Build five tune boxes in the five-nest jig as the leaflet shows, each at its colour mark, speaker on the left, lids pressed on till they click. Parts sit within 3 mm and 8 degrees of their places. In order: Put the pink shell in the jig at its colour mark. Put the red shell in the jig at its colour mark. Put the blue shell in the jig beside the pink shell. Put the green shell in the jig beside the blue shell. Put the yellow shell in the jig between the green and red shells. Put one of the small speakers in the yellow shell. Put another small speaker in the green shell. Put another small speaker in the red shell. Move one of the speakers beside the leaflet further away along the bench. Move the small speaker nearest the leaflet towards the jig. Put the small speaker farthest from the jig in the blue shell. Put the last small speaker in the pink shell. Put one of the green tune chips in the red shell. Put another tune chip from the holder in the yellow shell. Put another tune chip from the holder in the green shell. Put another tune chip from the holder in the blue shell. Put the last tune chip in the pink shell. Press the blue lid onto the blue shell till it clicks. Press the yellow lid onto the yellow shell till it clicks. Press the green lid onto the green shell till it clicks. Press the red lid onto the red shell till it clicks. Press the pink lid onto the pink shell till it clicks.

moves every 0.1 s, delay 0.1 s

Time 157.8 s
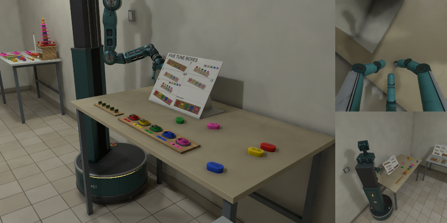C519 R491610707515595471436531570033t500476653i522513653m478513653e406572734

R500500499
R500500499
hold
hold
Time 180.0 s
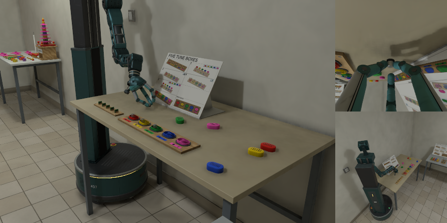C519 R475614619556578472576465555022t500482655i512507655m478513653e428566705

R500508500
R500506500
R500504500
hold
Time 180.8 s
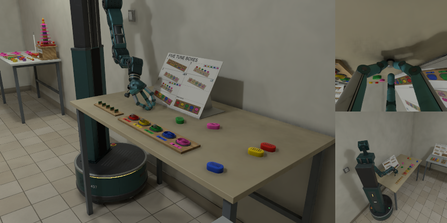C519 R475618619556578472576465555022t500482655i512507655m478513653e428566705

Ri502501500
Rt500497499i502501500
Ri502501500
Rt500497499i502501500
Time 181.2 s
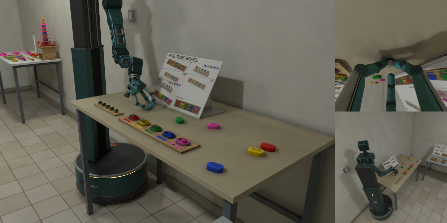C519 R475618619556578472576465555025t500478654i514508655m478513653e428566705

Rt500497500i502501500
Rt500498500i502501500
Ri502501500
Ri502501500
Ri502501500
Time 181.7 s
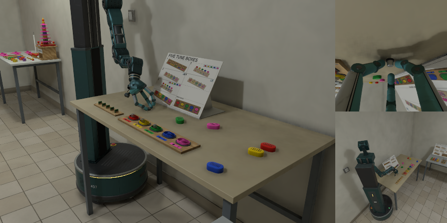C519 R475618619556578472576465555030t500475653i518510655m478513653e428566705

Ri502501500
R500499500t500488498i513508497m487507497
R500492500t500488490i513507486m491505488
R500485500t500494485i508505482m495503484
R500480501t500502486m502499487
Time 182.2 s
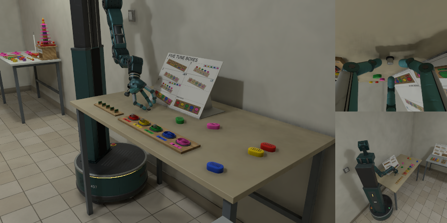C519 R475616619556578472576465555049t500465647i526515647m471516646e428566705

R500478502500499501500t500507492i496498493m506496494
R498482511499495503500t500506497i492495498m509495498
R496486522499489505500i490494500m509495500
R493489538498483508500t500504500i495497500m504497500
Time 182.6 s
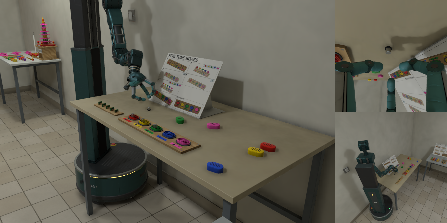C519 R474608622555580474574468559036t500472637i523513637m478513636e428566706

R491488550497478511500t500505500i496497500m504498500
R489489556497476512500t500507500
R489489557497475512500t500504500
R489491556497475511500t500504500
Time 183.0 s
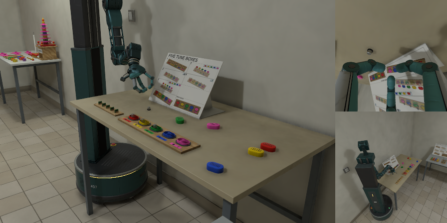C519 R470603644548587487556482581024t500478637i517510637m483510636e423570718

R490492556497474511500t500500499i497498498m503498498
R492493557497474511500t500501500i499500500m500500501
R496495558497473511500t500501500m499500500
R504500558497473511500
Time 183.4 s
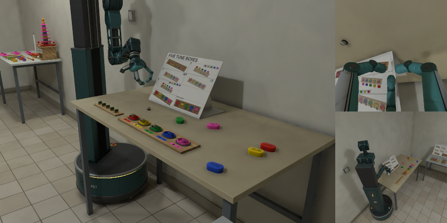C519 R466600668535594498524493597021t500480636i516509636m484509636e415572733

R511504557497472510500
R517506555497471509500
R522508552497470509500
R529510546497469509500
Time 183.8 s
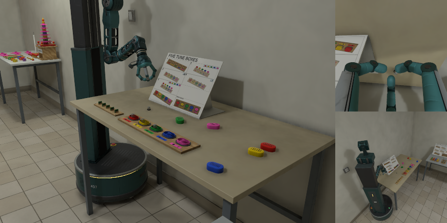C519 R471601692520598503483500599021t500481636i516509636m483510636e406572740

R535513538496469508500
R538516528496471508500
R536519518496475507500
R526519510497481506500
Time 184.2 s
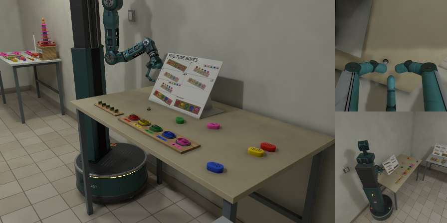C519 R484607707505600502443501582021t500481636i516509637m483510636e410572736

R514517505498488504500
R506510502499494502500
R502503501500498500500
R500500500
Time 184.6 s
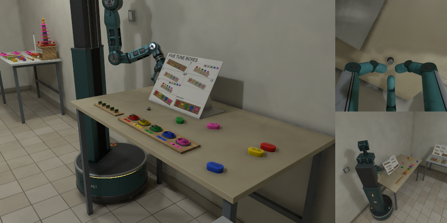C519 R490613709499600500431500572021t500481636i516509637m483510636e416572734

hold
hold
hold
R500505499
R500509498
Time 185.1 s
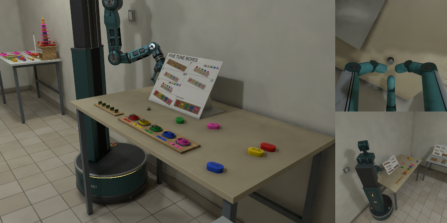C519 R490613709500600500431500572021t500481636i516509637m483510636e415572734

R500512498
R501514499500500499500
R500514500
R499512500
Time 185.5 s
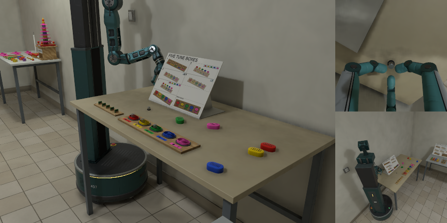C519 R490618708500600500431500572021t500481636i516509637m483510636e414572734

R500508500
R500505500
R501503500
R500501500
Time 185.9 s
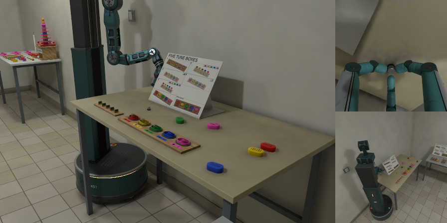C519 R490622708500600500431500572021t500481636i516509637m483510636e413572734

hold
hold
Rt500503500i498499500m502499500
Rt500505500i496497500m504498500
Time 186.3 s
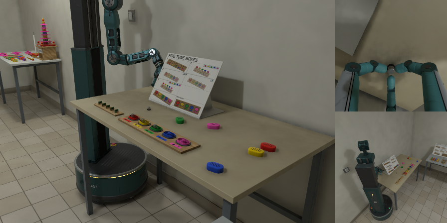C519 R490622708500600500431500572021t500481636i516509637m483510636e413572734

hold
Rt500504500i496497500m504498500
Rt500504500i495497500m504498500
Rt500504500m504498500
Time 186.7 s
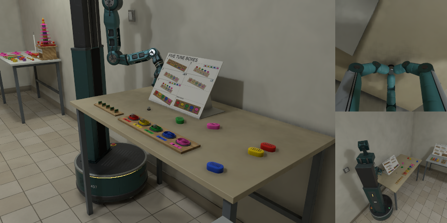C519 R490622708500600500431500572011t500486636i512507637m487508636e413572734

Rt500500499i499499498m501499499
Rt500501498i496498496m503498497
hold
Ri497498498
Ri498499499m502499499
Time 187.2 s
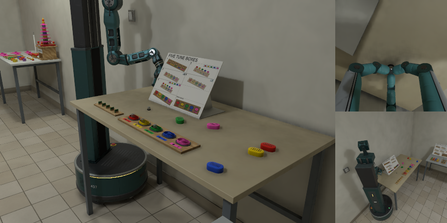C519 R490622708501600500431500572010t500487636i511506636m488507636e413572734

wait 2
R500497500
R500493500
R501488500
R500484501i499499499
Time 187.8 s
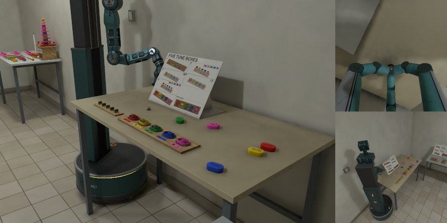C519 R490620708500600500431500572009t500487636i511506636m488507636e414572734

R496480505499499500500
R491478513497497501500
R482479526495493502500
R474482537493490502500
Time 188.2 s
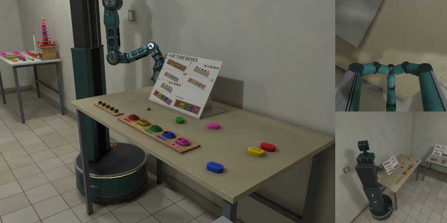C519 R487611712500600497429502570009t500487636i511506636m488507636e413572735

R468489542493488502500i498499499m502498498
R467496542494487503500m502498498
R468500538495487503500i498498499m502498498
R469502534495487503500m502498498
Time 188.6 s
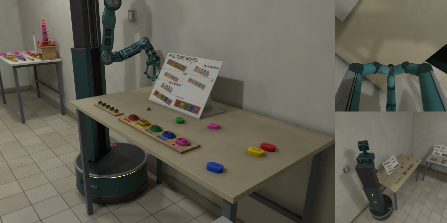C519 R474607729499599486417507556009t500487636i511506636m488507636e401571732

R469502530495487502500m502498498
R469502526495487502500m502498498
R472503521496488501500
R476503517497489501500
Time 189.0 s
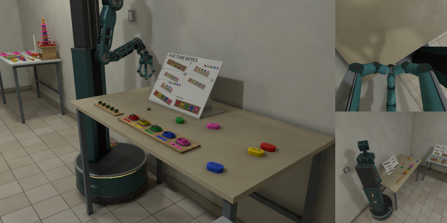C519 R461607741500597477408509538009t500487636i511506636m488507636e396569720

R482504512498492501500
R488505507499495501500
Ri499498499m502498499
R498501502500499501500i499499499m501498499
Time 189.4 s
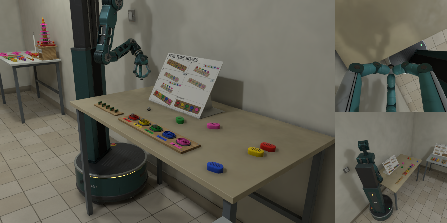C519 R454609745503597474404510528009t500487636i511506636m488507636e398568712

R500500501i499499499m501498499
Ri499499499m501498499
Ri499499499m501498499
R500496500e500497500
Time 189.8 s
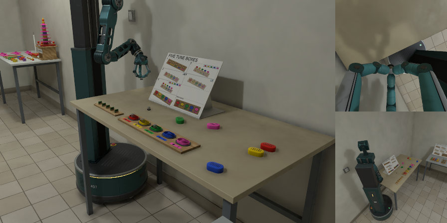C519 R454609745502597474404509528009t500487636i511506636m488507636e398568712

R500489500e500490500
R500481500e501483501
R500476500e501480501
R500475500e501480501
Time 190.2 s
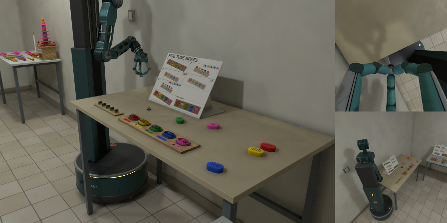C519 R454603745502597475404509528009t500487636i511506636m488507636e398564713

R500478500e501480501
R500480500e500480500
R500481500i499499499m501498498e500480500
R500481500i499499499m501498498e500480500
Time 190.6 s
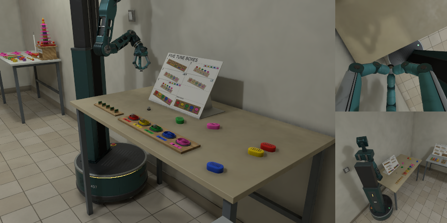C519 R454593745502597475404509528009t500487636i511506636m488507636e398556713

R500480500i499499499m501498499e500480500
R500480500i499499499m501498499e500480500
R500480500e500480500
R500482500i499499499m501498499e500480500
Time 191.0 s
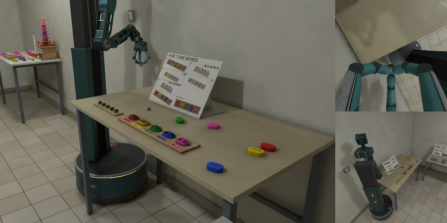C519 R454585745502597474404509528009t500487636i511506636m488507636e398547713

R500487500i499499499m501498499e499479499
Ri499499499m501498499
Ri499498499m501498499
Ri499498499m501498499
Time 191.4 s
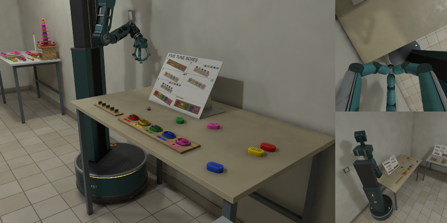C519 R454581745502597474404509528009t500487636i511506636m488507636e398539712

Ri499498499m501498499
Ri499498499m501498499
Ri499498499m501498499
Ri499498499m501498499 B497500496
Ri499498499m501498499 B491500488
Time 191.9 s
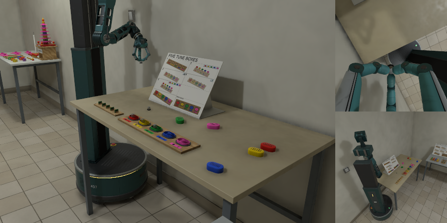C519 R454581745502597474404509528009t500487636i511506636m488507636e398540712

Ri499498499m501498499 B485500478
Ri499498499m501498499 B479501468
Ri499498499m501498499 B473501459
R498499500i499498499m501498499 B467501452
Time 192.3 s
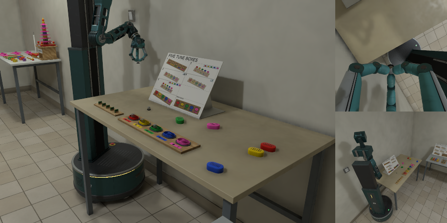C519 R448581743500597474407509535009t500487636i511506636m488507636e391540714

Ri499498499m501498499 B462502445
Ri499498499m501498499 B458502437
Ri499498499m501498499 B454503433
Ri499498499m501498500 B451503428
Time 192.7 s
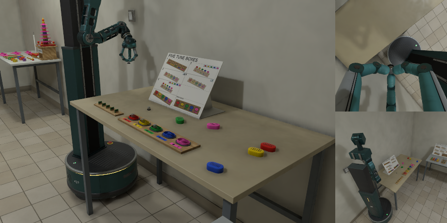C519 R432581740496597475414509550009t500487636i511506636m488507636e372540721

Ri499498499m501498500 B448504424
R500500500i499498499m501498499 B445504420
Ri499498499m501498499 B444504419
Ri499498499m501498499 B444504418
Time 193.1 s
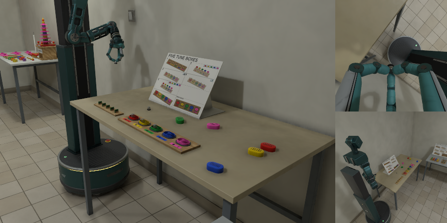C519 R410581740490597477428509568009t500487636i511506636m488507636e348540735

Ri499498499m501498499 B443505417
Ri499498499m501498499 B444505418
Ri499498499m501498499 B446504422
Ri499498499m501498499 B448504426
